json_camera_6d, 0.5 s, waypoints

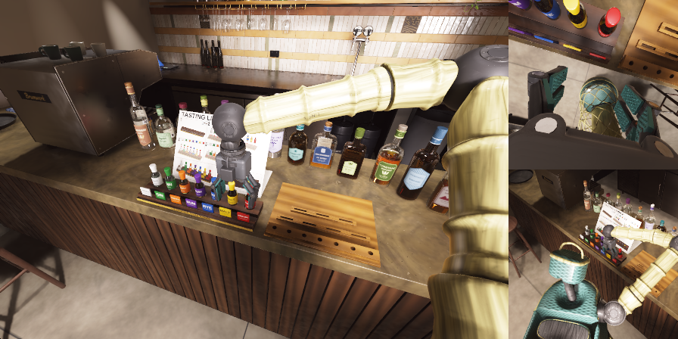R -52 79 636, 1 81 59, 95 19 -26, 90. Base. Head -16 36. Camera 617, 0 -81 -59
{"arm": {"position": [-0.052, 0.079, 0.636], "rotation": [0.324, -0.558, 0.764, 0.946, 0.186, -0.265], "gripper": 0.090}, "base": [0.000, 0.000, 0.000], "head": [-0.274, 0.631]}

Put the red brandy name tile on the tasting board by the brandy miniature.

{"done": true}
